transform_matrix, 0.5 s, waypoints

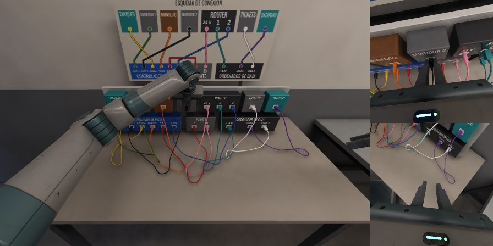R 502 -553 244, 47 33 -82, 57 -82 -1, 30. L 809 -11 200, 56 0 -83, 0 -100 0, 13. Base. Head 0 36. Camera 137 -1 589, 81 0 -59, 0 -100 0
right matrix: 0.674 0.571 0.470 0.502 0.463 -0.821 0.333 -0.553 0.576 -0.007 -0.818 0.244; gripper: 0.030
left matrix: 0.828 -0.002 0.561 0.809 -0.005 -1.000 0.003 -0.011 0.561 -0.005 -0.828 0.200; gripper: 0.013
base: 0.000 0.000 0.000
head: -0.002 0.628

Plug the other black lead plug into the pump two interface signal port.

right matrix: 0.674 0.571 0.468 0.504 0.464 -0.821 0.333 -0.553 0.575 -0.007 -0.818 0.243
left matrix: 0.828 -0.002 0.560 0.810 -0.005 -1.000 0.004 -0.011 0.560 -0.006 -0.828 0.199; gripper: 0.029
